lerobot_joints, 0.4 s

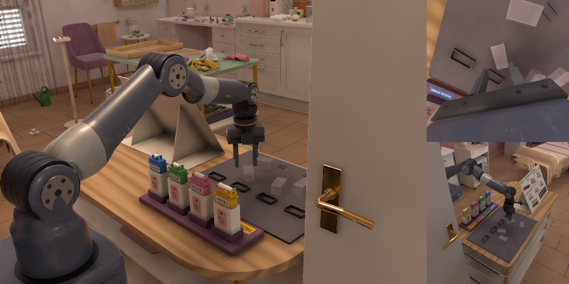R joints -1 72 34 0 74 -45, 712 18 71, -1 0 -100, 73 -69 -1, 46. Torso joints 543. Base. Camera -258 -742 647, 68 63 -38, 66 -75 -5
{"j1.pos": -1.4, "j2.pos": 72.1, "j3.pos": 34.2, "j4.pos": 0.3, "j5.pos": 74.0, "j6.pos": -45.3, "grip.pos": 42, "t1.pos": 542.7, "forward.pos": 0.0, "left.pos": 0.0, "turn_left.pos": 0.0}

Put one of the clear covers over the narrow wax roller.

{"j1.pos": -1.8, "j2.pos": 76.6, "j3.pos": 26.3, "j4.pos": 0.0, "j5.pos": 77.1, "j6.pos": -42.4, "grip.pos": 42, "t1.pos": 542.8, "forward.pos": 0.1, "left.pos": 0.1, "turn_left.pos": 0.0}
